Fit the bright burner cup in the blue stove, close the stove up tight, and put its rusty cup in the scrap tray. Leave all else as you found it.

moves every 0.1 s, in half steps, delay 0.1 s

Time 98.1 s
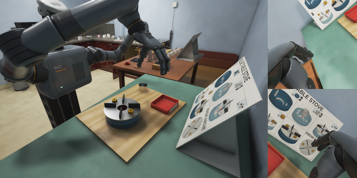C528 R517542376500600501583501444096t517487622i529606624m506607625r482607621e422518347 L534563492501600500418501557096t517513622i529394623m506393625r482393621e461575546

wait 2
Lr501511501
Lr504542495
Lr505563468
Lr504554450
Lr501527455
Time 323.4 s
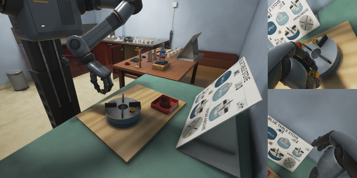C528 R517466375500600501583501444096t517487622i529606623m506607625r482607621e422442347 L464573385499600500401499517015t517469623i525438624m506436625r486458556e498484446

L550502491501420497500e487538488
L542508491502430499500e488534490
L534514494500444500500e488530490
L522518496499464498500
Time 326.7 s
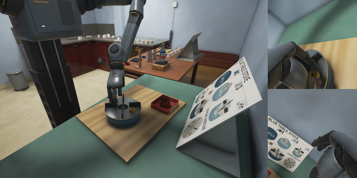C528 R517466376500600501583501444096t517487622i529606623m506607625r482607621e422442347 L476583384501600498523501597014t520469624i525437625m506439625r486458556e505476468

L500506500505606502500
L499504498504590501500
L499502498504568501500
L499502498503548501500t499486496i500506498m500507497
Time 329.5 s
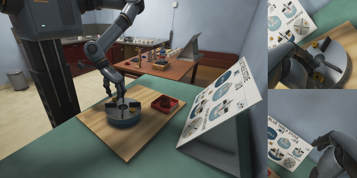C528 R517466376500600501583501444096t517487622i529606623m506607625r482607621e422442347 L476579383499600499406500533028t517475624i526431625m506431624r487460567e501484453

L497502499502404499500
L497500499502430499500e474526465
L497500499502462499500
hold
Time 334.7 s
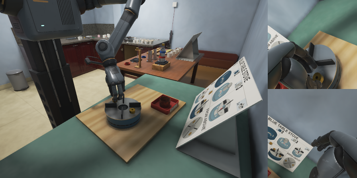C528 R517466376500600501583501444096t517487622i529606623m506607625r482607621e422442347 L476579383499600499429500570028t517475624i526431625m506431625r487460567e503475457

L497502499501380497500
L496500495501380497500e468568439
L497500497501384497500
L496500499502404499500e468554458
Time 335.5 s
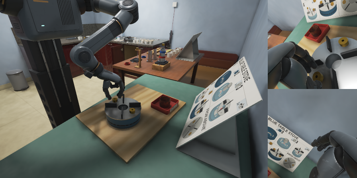C528 R517466376500600501583501444096t517487622i529606623m506607625r482607621e422442347 L476579383500600500409500458028t517475624i526431625m506431625r487460567e494493442

hold
L502514499
L502526499t500497500i500503500m500503500
L500524500t500495500i499505500m500506500
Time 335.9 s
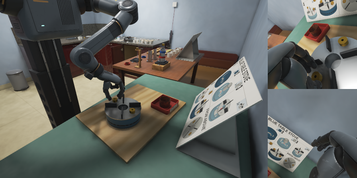C528 R517466376500600501583501444096t517487622i529606623m506607625r482607621e422442347 L476582383500600501409500458027t517475624i526431625m506431625r487460567e493495442

L502514499i499505500
L500508500t500495500i499506500m500506500
Lt500501500i499506500m500506500
Li499506500m500501500
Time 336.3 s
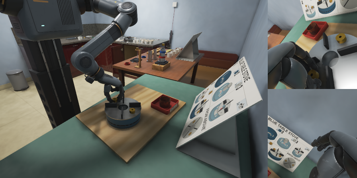C528 R517466376500600501583501444096t517487622i529606623m506607625r482607621e422442347 L476584383500600500409500458018t517471624i525437625m506436625r487460567e493496442

L500500500500504500500t500494498i500502499m500503498
L498500501500524500500t501485496i500504498m500505497r500500498
L498500501500552500500t501478494i499507497m500509496r500500497e517466513
L498500501498584501500t501481494
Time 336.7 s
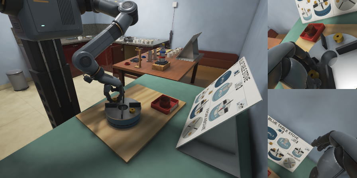C528 R517466375500600501583501444096t517487622i529606623m506607625r482607621e422442347 L476584383500600500405500470016t518471623i525438625m506437625r487460566e493495442

L501500502500608500500t501480494i499509497m500509496r500500497e531436533
L501502502501620502500t500482494i499510496r500500497
L503502501501622504500i499512496e529436551
L500504500502624506500r500500497
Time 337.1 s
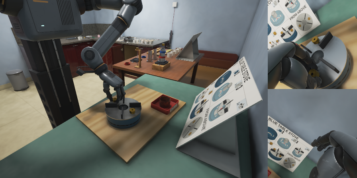C528 R517466376500600501583501444096t517487622i529606623m506607625r482607621e422442347 L476584383502600500416502554014t520469623i525437625m506438625r487460561e500480451

L501504502502624506500e528466579
L501500504501624504500
L501500504499622503500t501481494i499508498r500499497
L501502502501622502500
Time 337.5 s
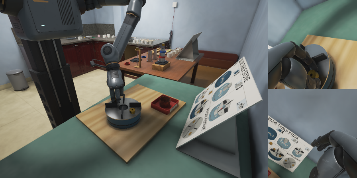C528 R517466376500600501583501444096t517487622i529606623m506607625r482607621e422442347 L476584383501600499490501600014t519470623i525438625m506439624r487459559e505475464

L498504501501624504500
Re500502500 L496506501505624502500t497482494i499512496r500499499e499538496
L496506501506620500500
L498506501506598500500
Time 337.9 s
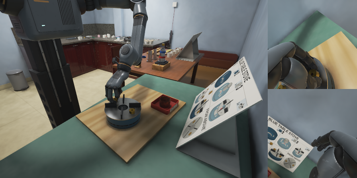C528 R517466376500600501583501444096t517487622i529606623m506607625r482607621e422442347 L476584384501600498563501578014t519468623i525437625m506438625r487458557e505479468

L499502498504570501500t499487496i499508497m500508497
L499500498503540501500t501494499i500501500m500502500
Lt502499500i500497501m500499501
Lt502500500i500496501m500498501
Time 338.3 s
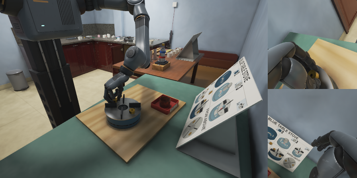C528 R517466376500600501583501444096t517487622i529606623m506607625r482607621e422442347 L476584384500600499590500543016t517471624i525439625m506437625r487458557e503483460

Li500496500m500498500
Lt501501500i500497500m500497500
Lt500504500i501494500m500495500r500501502
L500500500t499505500r500501505
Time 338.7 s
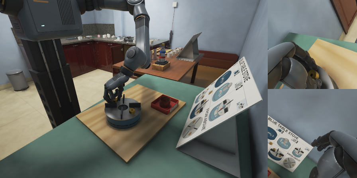C528 R517466376500600501583501444096t517487622i529606623m506607625r482607621e422442347 L476584384500600500590500543021t518472624i525434625m506434625r487458557e503483459

Li500497499m500497499r500502506
Lt499501499r500501506
L500498500500496500500t499499500r500501505
L500490500500476500500r500500504
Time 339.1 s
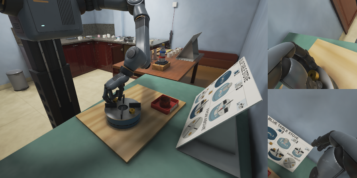C528 R517466376500600501583501444096t517487622i529606623m506607625r482607621e422442347 L476584384500600500590500544029t517476623i526431624m506431624r487460563e503483459

L500482500500450500500
L501480502499418498500
L499482503499394498500
L497486499498384501500
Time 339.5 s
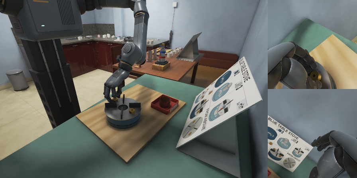C528 R517466376500600501583501444096t517487622i529606623m506607625r482607621e422442347 L476580384500600500552499585028t517475624i526431624m506431624r487460566e505475467

L499494496498382501500e492444473
L499498496497382499500e490470459
L501500497499380498500e496522476
L501502502501380497500
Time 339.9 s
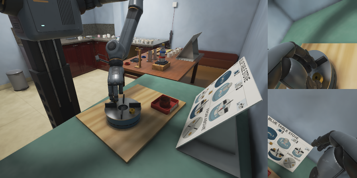C528 R517466375500600501583501444096t517487622i529606623m506607625r482607621e422442347 L476579383499600499478501598028t517475624i526430624m506431624r487460566e504468463

L500504506503382497500
L498500501501382497500e480558437
L497500497501380497500e471562432
L498500494501380497500e466566436
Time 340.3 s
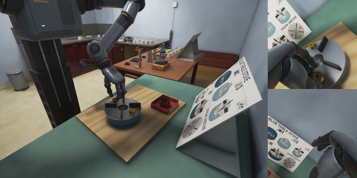C528 R517466376500600501583501444096t517487622i529606623m506607625r482607621e422442347 L477579383499600499411500545028t517475624i526430624m506431624r487460566e502479455

L496502495502386499500
L497502497502406499500e469556460
L497500499502432499500
L497500499500464500500
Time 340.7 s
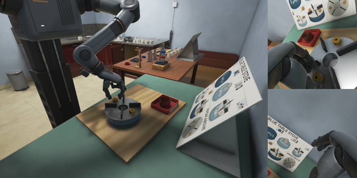C528 R517466375500600501583501444096t517487622i529606623m506607625r482607621e422442347 L477579383500600500406500467028t517475624i526430624m506431624r487460566e495494444

L497500499500488500500
hold
hold
L502514499
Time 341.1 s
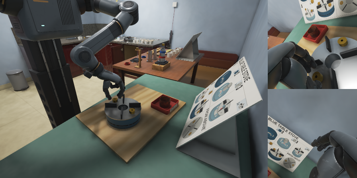C528 R517466376500600501583501444096t517487622i529606623m506607625r482607621e422442347 L476579383500600500408500462028t517475624i526430624m506431624r487460566e494495444

L502526499t500497500i500501501m500502501
L500524500t500494500i500503501m500504501
L498514501i500504500m500505500
L500508500t500495500i499506500m500506500
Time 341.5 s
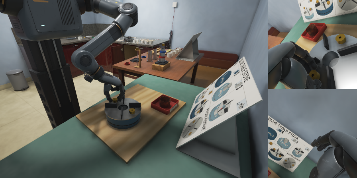C528 R517466376500600501583501444096t517487622i529606623m506607625r482607621e422442347 L476584383500600500408500462021t517471624i525433625m506434625r487460566e493497443

Lt500500499i499506500m500506500
Lm500501500
L500500500500504500500t500495499i500502499m500502499
L498500501500524500500t501486497i500504498m500505497r500500498
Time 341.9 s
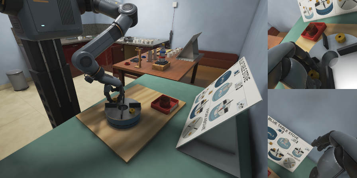C528 R517466376500600501583501444096t517487622i529606623m506607625r482607621e422442347 L477584383500600500407500463019t517472624i525437625m506436625r487460566e493497443

L498500501500550500500t502479494i499507497m500508496r500500497e516466509
L500500500500582500500t501484495i499506498m500507497
L501500502500606500500t501483495i499508498m500507497r500500497e533440537
L503502501499620503500t500482495i499510497m500508497r500500497e535430549
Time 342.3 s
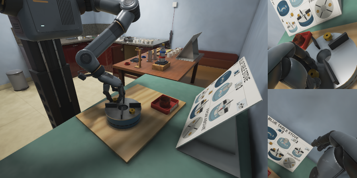C528 R517466376500600501583501444096t517487622i529606623m506607625r482607621e422442347 L476584383501600501400501506015t518469623i525435625m506438625r487460564e496491445

L502502499501624504500t500481494i499513496
L502504499501624504500i499515495r500500497
L500504500501622504500m500507496
L498502501501622504500i499513496r500499497
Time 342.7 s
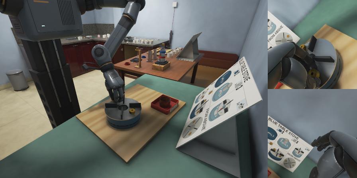C528 R517466376500600501583501444096t517487622i529606623m506607625r482607621e422442347 L476584383501600500451500587015t517469623i525436625m506438624r487460560e503477460

L499502503501622504500
L499502503501622502500
L496504501501622502500i499512496r500499498
L494506502503622503500
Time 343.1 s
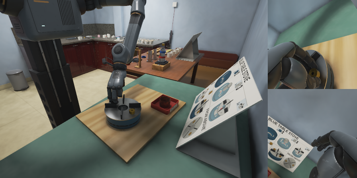C528 R517466376500600501583501444096t517487622i529606623m506607625r482607621e422442347 L477584383501600498538501593014t519467623i525434625m506440624r487459558e505477467

L494506502505618502500t498483494i499515495m500505497r500499499e491534463
L494504502505598502500
L496502501504570501500t500487496i499511497m500506498
L496502501503538501500t502495499i500502500m500502500
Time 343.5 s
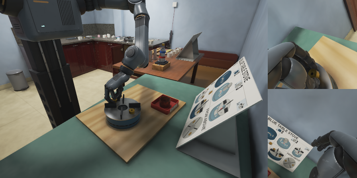C528 R517466375500600501582501443096t517487622i529606623m506607625r482607621e422442347 L476584383500600499589500546015t515469623i525436624m506438624r486458557e503482459

Lt503499500i500498500m500500501
L499502503t503500500i500497500m500499500
R501500504 Lt502500500i500497500m500498500
L497502503500500500500t502501500i500497500m500498499
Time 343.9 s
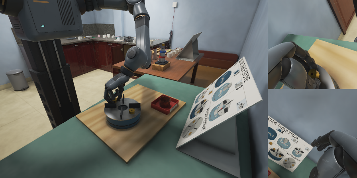C528 R517466376500600501583501444096t517487622i529606623m506607625r482607621e422442347 L476584383500600500592500540019t517470624i525433625m506436625r486458557e503483458

R498498501 L496500501t501505499i500495500m500495499r500501501
Lt501506500i500498500m500495500r500501505
L499500498t500505500m500495500
Lt499502500i500501500m500499500r500501505
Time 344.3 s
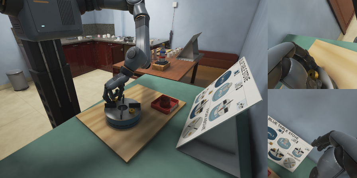C528 R517466376500600501583501444096t517487622i529606623m506607625r482607621e422442347 L476584384500600500592500540028t518475623i526430625m506431624r487459559e503483458

L499498498500496500500t499500500i500501500r500501505
L500490500500476500500r500501505
L500482500500448500500
L501480502499416498500
